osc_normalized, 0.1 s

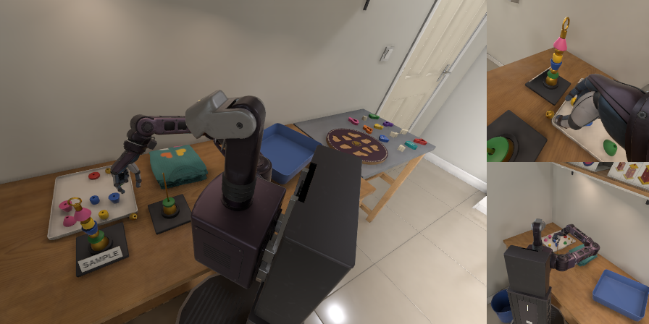R 426 -18 122, -32 16 -93, 44 90 0, 20, tips 12 17 104, 12 62 106, 6 37 63, -8 34 55, -18 33 50. Base. Camera -62 280 656, 28 -72 -63, -90 -43 10

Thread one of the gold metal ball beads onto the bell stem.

[0.027, 0.029, -0.089, -0.011, -0.023, 0.022, 0.52, 0.000, 0.000, 0.000, 0.000, 0.000, 0.000, 0.000, 0.000, 0.000, 0.000, 0.000, 0.000, 0.000, 0.000, 0.000, 0.000, 0.000, 0.000]
